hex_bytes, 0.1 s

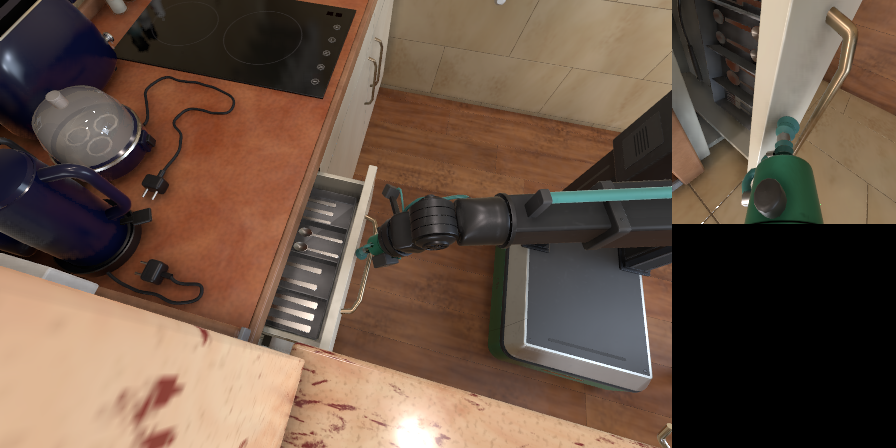R 34 618 214, -55 83 4, 81 53 26, 40. Camera 719, -1 91 41, 100 1 0

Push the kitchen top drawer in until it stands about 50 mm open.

85577685F81480A7FF000
